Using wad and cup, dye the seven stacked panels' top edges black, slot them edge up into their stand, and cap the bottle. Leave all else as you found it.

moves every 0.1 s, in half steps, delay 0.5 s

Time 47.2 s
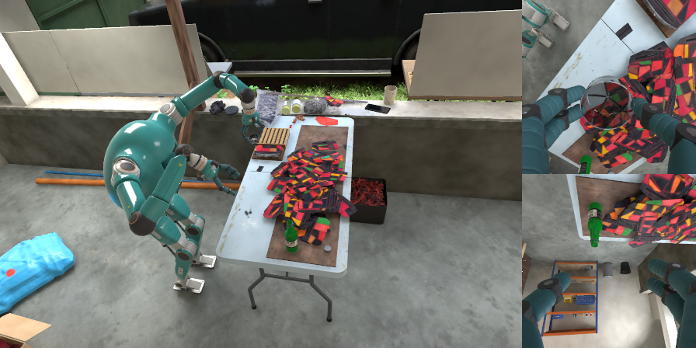C541 R447735502570571494508500600085t500448646i512550647m488550647e368725448 L463752606500600500589500545049t500533645i512467646m488466646e424700670

R502512500500500502500e504512500 L502512500e506518500
R504528500e512530497 L502528500500500502500e516542503
R504542500500500502500e518546495 L500544500500500504500e522564503
R502548498e518554493 L502548500e522574505
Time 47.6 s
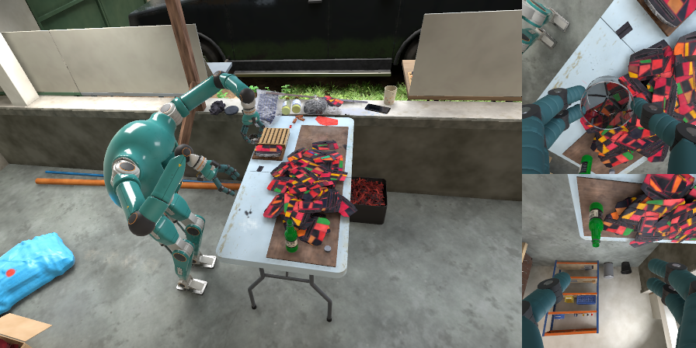C541 R446735501570571494508500600085t500448646i512550647m488550647e368725448 L463752605501600500589500545049t500533645i512467646m488466646e424700670

R500546500e516556493 L502546500500500500500e520574505
R498552500e514558495 L498550500e518574505
R498544500e512552495 L498544500e514566503
R500538500e512548497 L500540500e512560503
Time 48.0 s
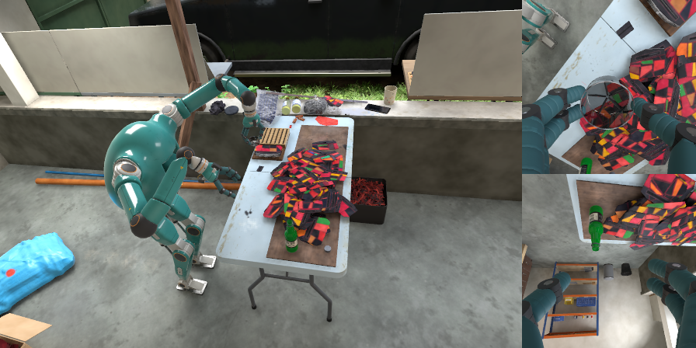C541 R447742501569572494508500600085t500448646i512550647m488550647e370731448 L463759605499600500589501545049t500533645i512467646m488466646e427709670

R500536500e512544499 L500536500e510554501
R500534500e510542497 L500536500e510552501
R498536500e508544498 L500536500e508556500
R498534500e508538498 L498532500500500498500e508548502
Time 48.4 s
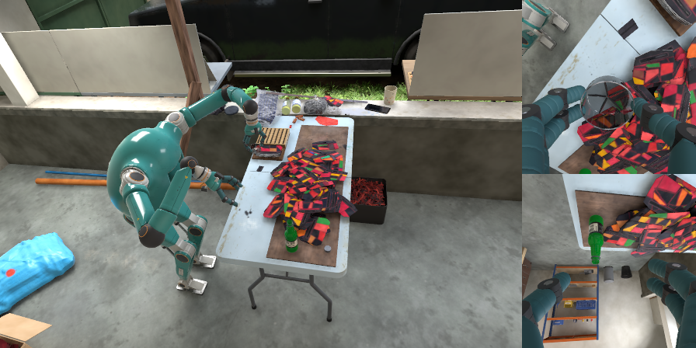C541 R447751501569572494508500600085t500448646i512550647m488550647e372740447 L463769605498600500589501545049t500533645i512467646m488466646e430721671

R500534500e506538498 L498534500e508548502
R500534500e506538498 L500534500e508546500
R500532500500500498500e506536498 L502534498e508544498
R500536500e506540498 L500536500e508550500
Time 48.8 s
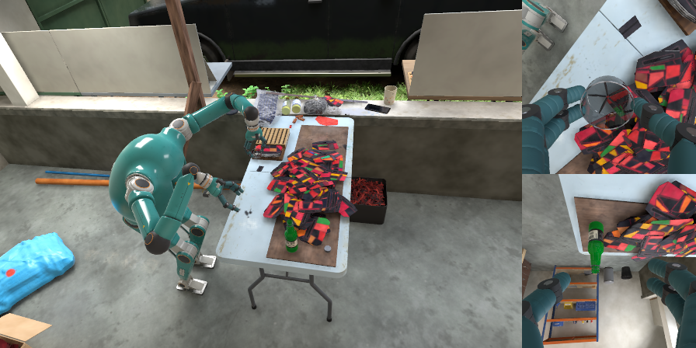C541 R447761501569572494508500600085t500448646i512550647m488550647e375753446 L463778605499600500589501545049t500533645i512467646m488466646e433737672

R500536500e508540500 L498534500e508556500
R498530500e510536499 L500530500500500498500e510554497
R498516500e506524500 L500518500e510538497
R500504500500500498500 Le504520498
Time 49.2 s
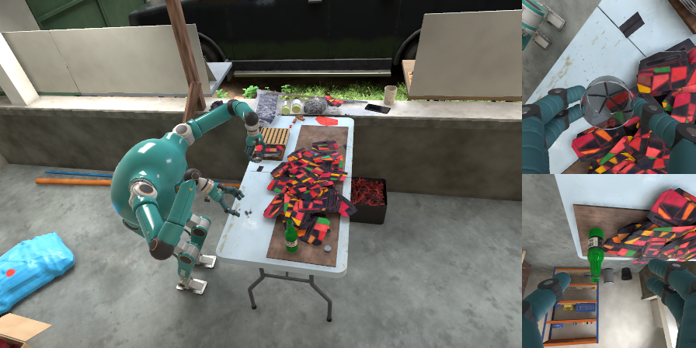C541 R447768501570571494508500600085t500448646i512550647m488550647e376761446 L463785605499600500589500545049t500533645i512467646m488466646e435747672

hold
hold
hold
hold
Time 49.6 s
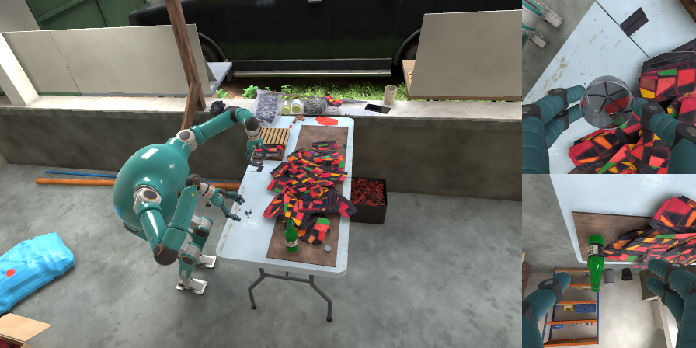C541 R446774501570571494508500600085t500448646i512550647m488550647e378768445 L463791605500600500589500545049t500533645i512467646m488466646e436756671

R514512497500504498500
R530526494500510496500
R550540493500516494500
R564550490497522490500 Lt500491498i500506499m500506499
R567554488497522488500
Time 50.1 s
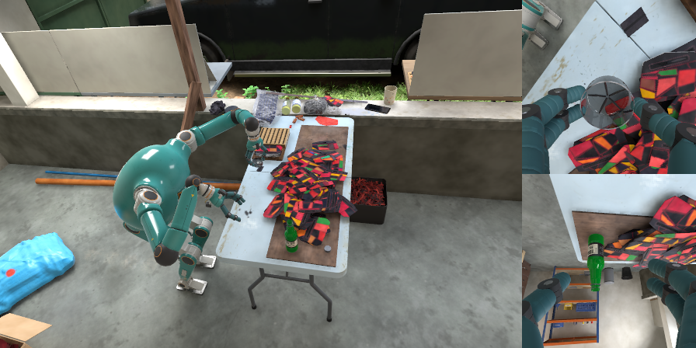C541 R446774501571571494508500600085t500448646i512550647m488550647e378769445 L463791605500600500589500545049t500533645i512467646m488466646e437759671

R565552488497522488500
R552542491498518492500
R538530494500514494500
R520516497
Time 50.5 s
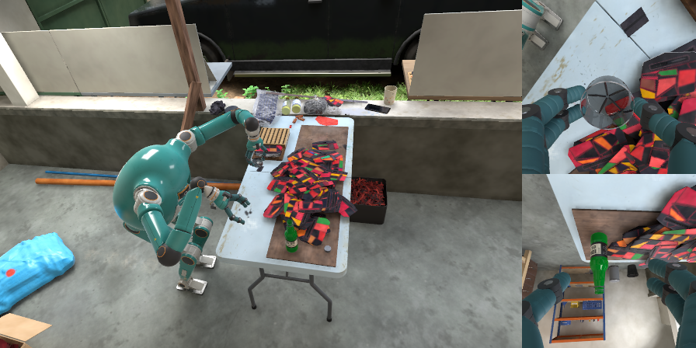C541 R455780500572568487518500598085t500448646i512550647m488550647e383774448 L463791605500600500589500545049t500533645i512467646m488466646e437759671

R506506500500502498500
hold
hold
R516508493498500496500t500502500i500499500m500499500
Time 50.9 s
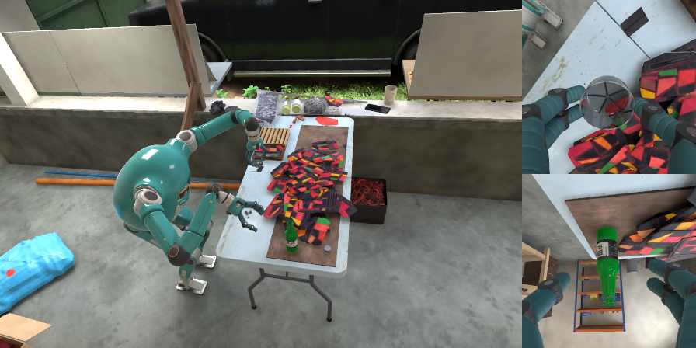C541 R467790497574563475532501595085t500448646i512550647m488550647e388781453 L463791605500600500589500545049t500532645i512467646m488466646e437759671

R533518486497500490500
R551530479495500484500t500501500
R565536474493500480500
R573540474493500478500
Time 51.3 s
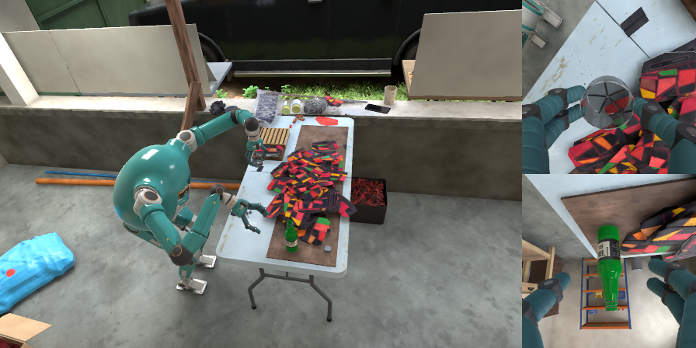C541 R469792497574562473534500594085t500448646i512550647m488550647e388781453 L463791605500600500589500545049t500532645i512467646m488466646e437759671

R571538474495500478500t500503500i500496500m500496500
R559532478495498484500
R547526483t500514499i500489500m500489500
R541520486t500501500i500498500m500498500
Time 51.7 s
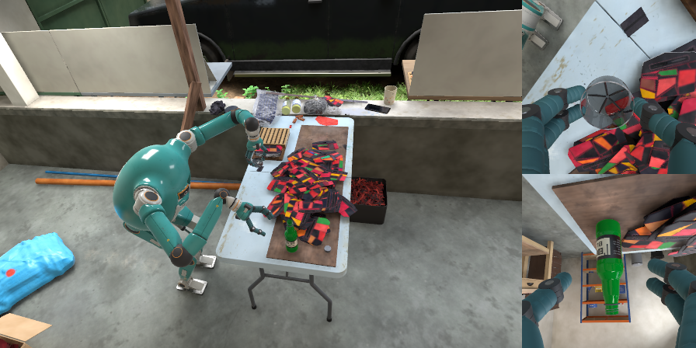C541 R477796493579555471534500594083t500450646i512550646m488550646e387786453 L463791605500600500589500545049t500532645i512467646m488466646e437759671

R537516488500500498500t500510500i500491500m500491500
R529514490t500496500i500503500m500503500
R522510493t500503500i500496500m500496500
Rt500509500i500489500m500489500
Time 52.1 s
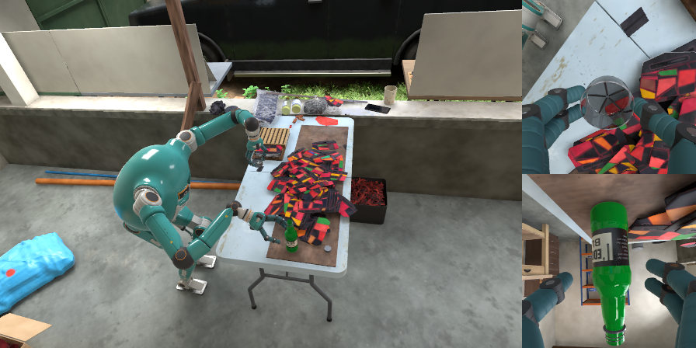C541 R490803488585544469534500594078t500452646i512547646m488547646e388791455 L463791605500600500589500545049t500532645i512467646m488466646e437759671

R502502500t500512500
Rt500512500i500488500m500488500
Rt500504499i500497499m500498499
Rt500516495i500488497m500490497
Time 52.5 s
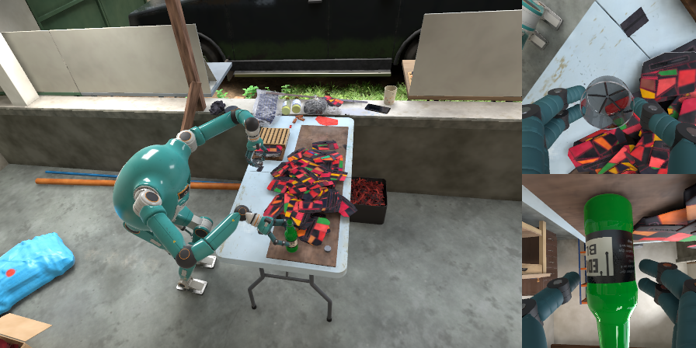C541 R499807484585543469534501594066t500458645i512541647m488541647e390793458 L463791605500600500589500545049t500532645i512467646m488466646e437759671

Rt500528490i500479494m500481494
Rt500530489i500476493m500478494
R500500500t500532488i500472492m500475493
hold
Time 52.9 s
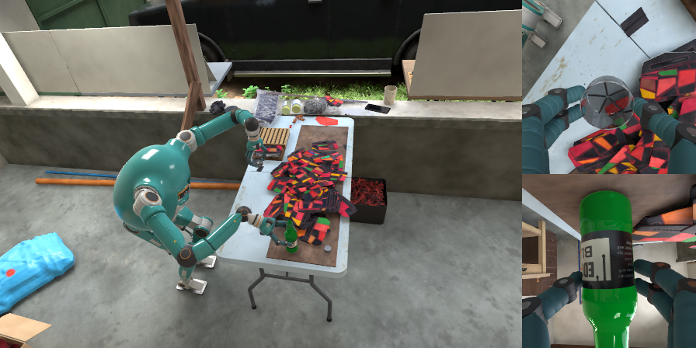C541 R500807484585542469534500594050t500466646i512534647m488532647e390793458 L463791605500600500589500545049t500532645i512467646m488466646e437759671

hold
hold
R500498500
R500486500
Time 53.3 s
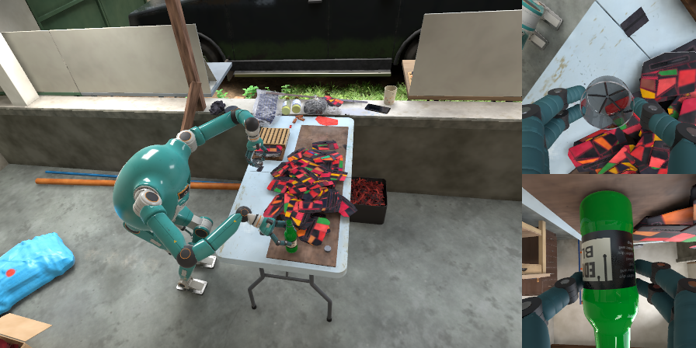C541 R500807484585542469534500594047t500468645i512533646m488531646e390793458 L463791605500600500589500545049t500532645i512467646m488466646e437759671

R500470500
R500452500e508470496
R500440502
R501438512498498500500
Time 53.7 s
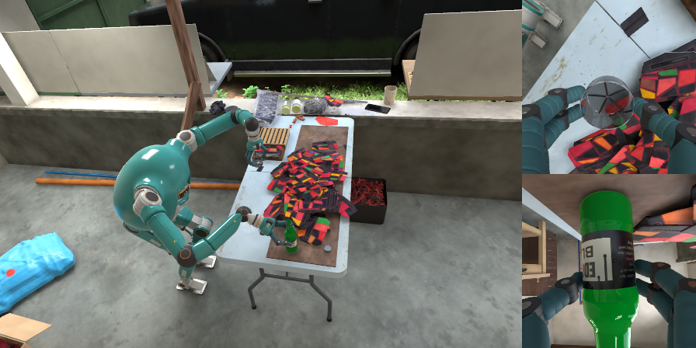C541 R500807484585543469534500594047t500468645i512533646m488531646e390793458 L463791605500600500589500545049t500532645i512467646m488466646e437759671

R501446524496492500500
R502462534488476499500
R503480542480462497500
R503494552476456497500
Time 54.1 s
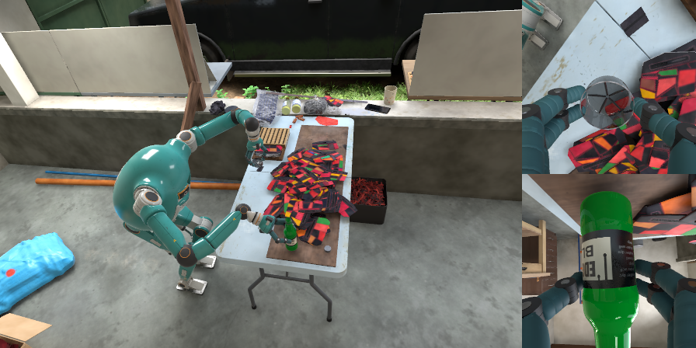C541 R500800484585542469534500594047t500468645i512533646m488531646e392788458 L463791605500600500589500545049t500532645i512467646m488466646e437759671

R503502558476454497500
R504504562476454497500
R504506560476454497500
R504504560476454497500
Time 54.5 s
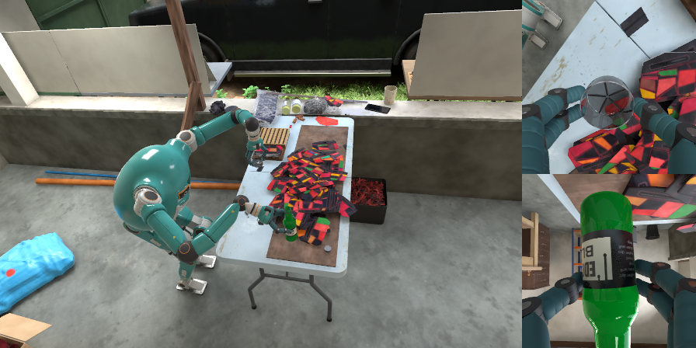C541 R500790490589540478522507597047t500468645i512533646m488531646e392784457 L463791605500600500589500545049t500532645i512467646m488466646e437759671

R506504560476456497500
R505502550480464499500
R502502534486474499500
R501502516492484498500
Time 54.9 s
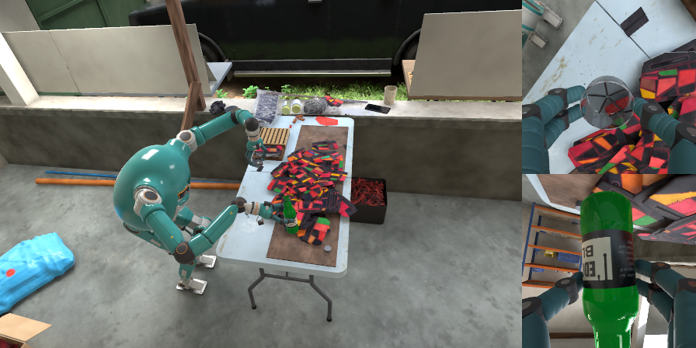C541 R501790502593537499492523597047t500468645i512533646m488531646e391782456 L463791605500600500589500545049t500532645i512467646m488466646e437759671

R500500504
hold
hold
R496500504496500498500 L505500486e505490490
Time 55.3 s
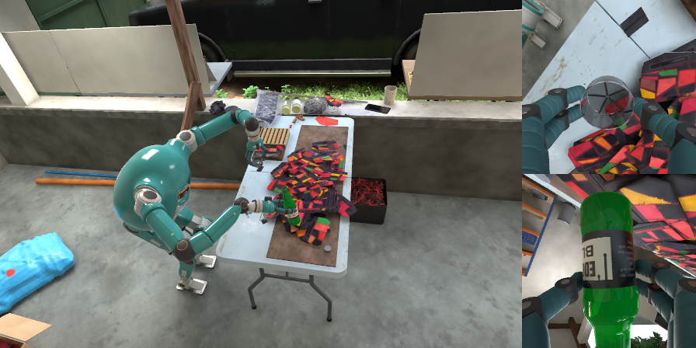C541 R503791516590538523462540583047t500468645i512533646m488531646e393777456 L463791605500600500589500545049t500532645i512467646m488466646e437759671

R494502508488500495500 L514502467e514484473
R493504512481500489500 L521502449e517476457
R491504517477500487500 L526504436e519468447
R489504521475500485500 L530502430e521474441
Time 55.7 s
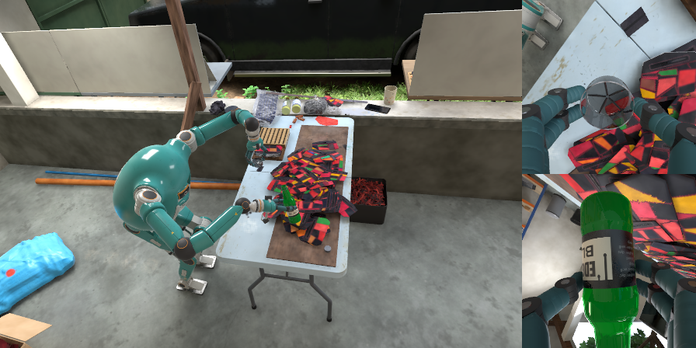C541 R503791517589538526458543580047t500468645i512533646m488531646e393777456 L463791605500600500589500545049t500532645i512467646m488466646e437759671

R489504519473500486500 L530502430e522490435
R491500519473500484500 L532502430e522496429
R489506519473500486500 L530506432
R491504517473500486500 L530502432
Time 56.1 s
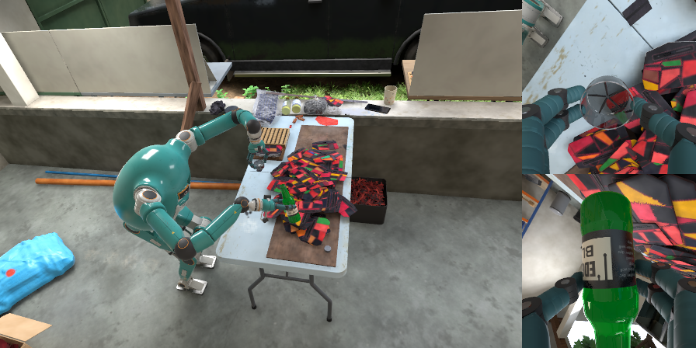C541 R502792519590537523460551576047t500468645i512533646m488531646e393777457 L465792599500600500589500545049t500532645i512467646m488466646e439755665

R491502517475500485500 L530502430
R487504525475500485500 L530502430500498498500
R484504531473500486500 L528504434
R482504531473500486500 L523502447
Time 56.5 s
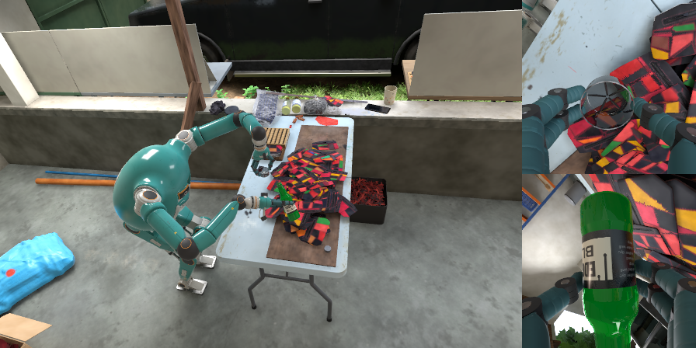C541 R500792523594531516466569564047t500468645i512533646m488531646e395780459 L472793583500600500589500545049t500532645i512467646m488466646e444752650

R484500527475500485500e513502517 L518502461
R489498519479500489500 L509500479
R495498512486500493500
R498500504492500496500
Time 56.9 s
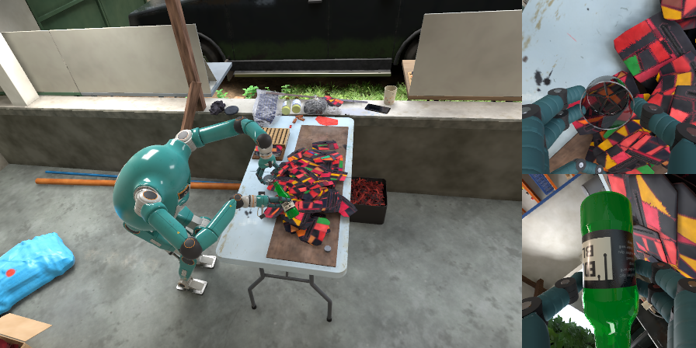C541 R498793527597523511474583549047t500468645i512533646m488531646e397783461 L478793568500600500589500546049t500532645i512467646m488466646e446752633

hold
R500500500 L500500500
hold
R500500500
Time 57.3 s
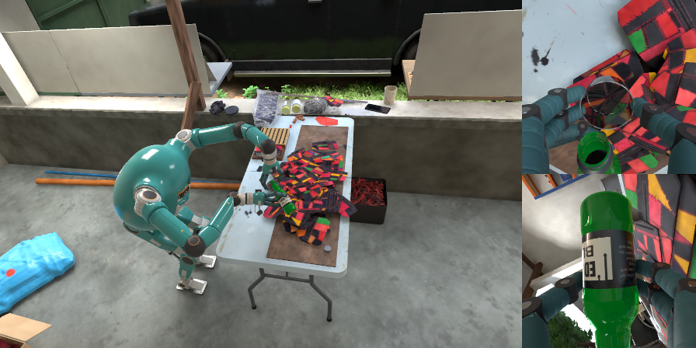C541 R495793533599515507483594531047t500468645i512533646m488531646e400784465 L482794559500600500589500546049t500532645i512467646m488466646e446751622

hold
R500496500498500498500
R502492500494500496500
R506488500490500495500
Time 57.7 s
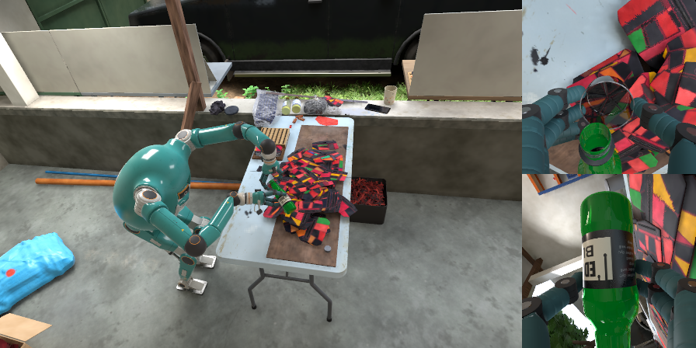C541 R495793534599514507484595529047t500468645i512533646m488531646e400784465 L482794559501600500589499546049t500532645i512467646m488466646e446751623

R508484498485500491500
R508480498481500489500
R508478498479500489500
R508480498483500491500
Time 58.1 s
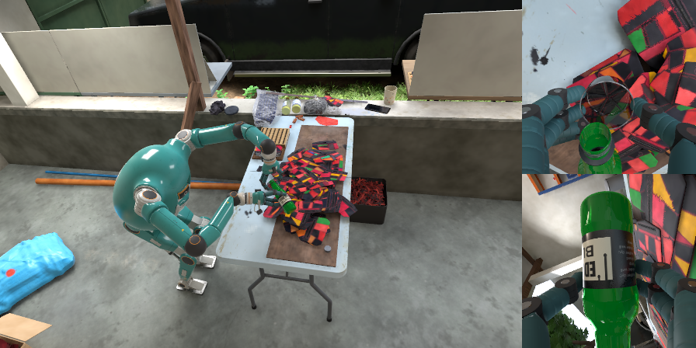C541 R495793534599514506485595528047t500468645i512533646m488531646e400784465 L482794559501600500589499546049t500532645i512467646m488466646e446751623

R508486498488500493500
R504490500492500494500
hold
R500498500
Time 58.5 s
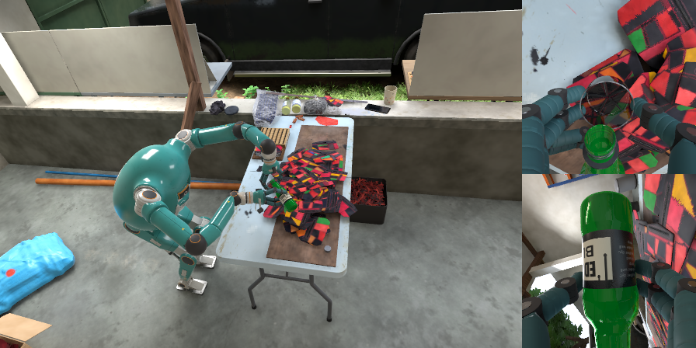C541 R496789533600508505491598516047t500468645i512533646m488531646e401781466 L482794559501600500589499546049t500532645i512467646m488466646e446751623

hold
hold
hold
hold
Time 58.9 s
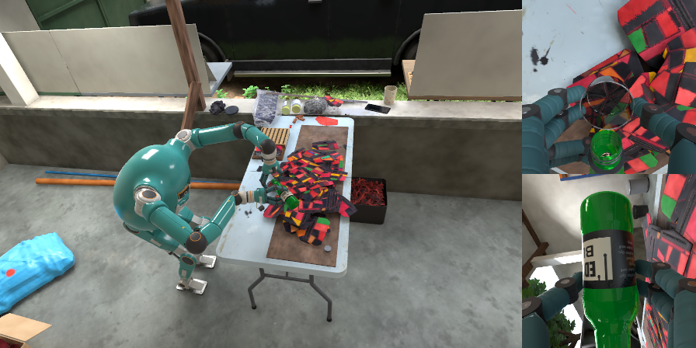C541 R498786533600504504496600508047t500468645i512533646m488531646e402780466 L482794559501600500589499546049t500532645i512467646m488466646e446751623

hold
R500496500496500498500
R500492500492500496500
hold
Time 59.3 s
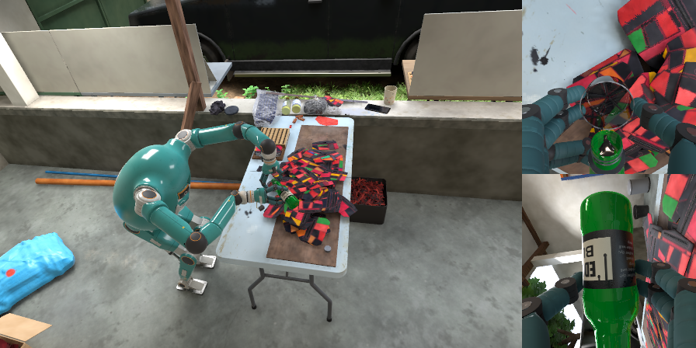C541 R498786533600504504496600508047t500468645i512533646m488531646e402780466 L482794559501600500589499546049t500532645i512467646m488466646e446751623

hold
hold
R500498500
hold
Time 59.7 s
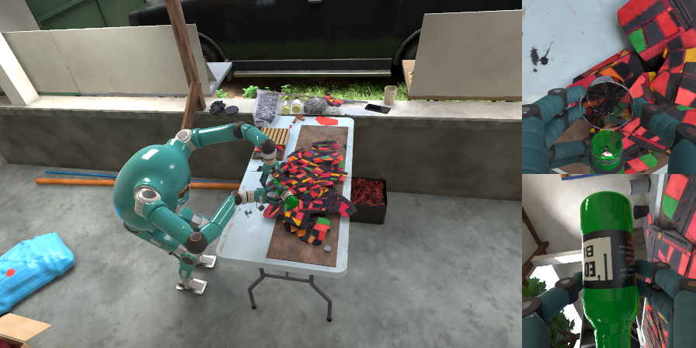C541 R498786533600503504496600506047t500468645i512533646m488531646e402780466 L482794559501600500589499546049t500532645i512467646m488466646e446751623

hold
R500496500496500498500
R500492500494500496500
R500494500496500496500
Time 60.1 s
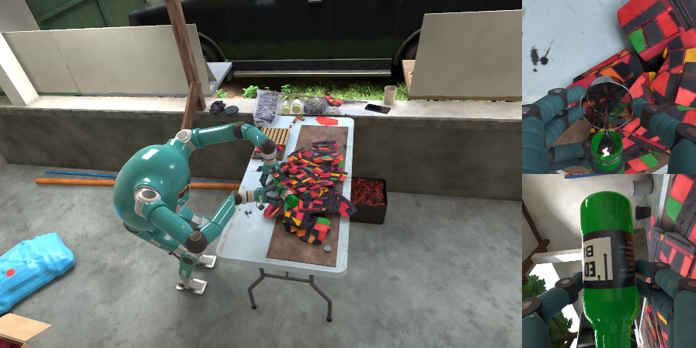C541 R498785533600502504497600504047t500468645i512533646m488531646e402780466 L482794559501600500589499546049t500532645i512467646m488466646e446751623

R500498500498500498500
hold
hold
hold
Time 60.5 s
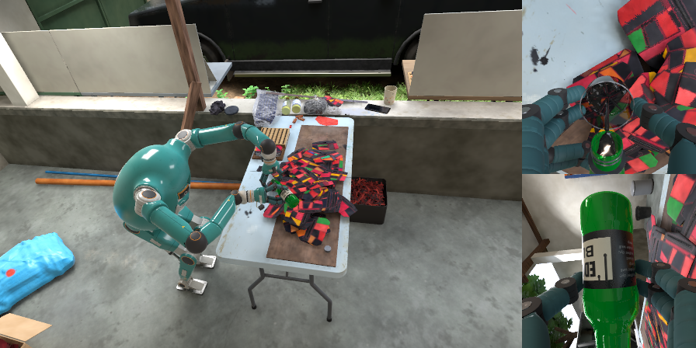C541 R498785533600502504498600502047t500468645i512533646m488531646e402779466 L482794559501600500589499546049t500532645i512467646m488466646e446751623

hold
hold
hold
hold
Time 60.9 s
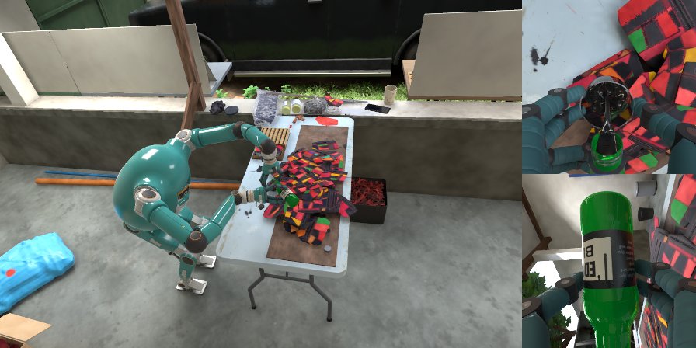C541 R498784533600501504499600501047t500468645i512533646m488531646e402779466 L482794559501600500589499546049t500532645i512467646m488466646e446751623

hold
hold
hold
hold
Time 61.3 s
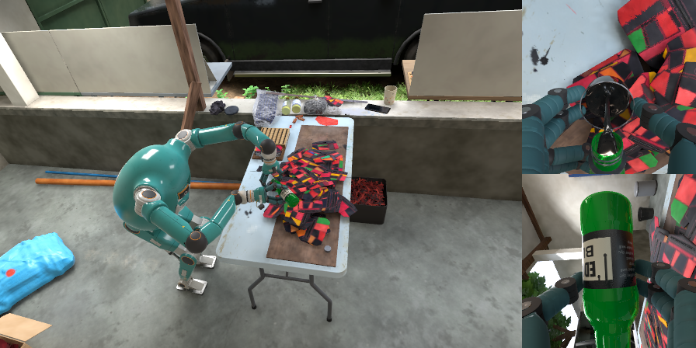C541 R498784533600501504499600501047t500468645i512533646m488531646e402779466 L482794559501600500589499546049t500532645i512467646m488466646e446751623

R498504500504500504500
R498510502512500507500
R500518500519500509500
R500522500523500513500
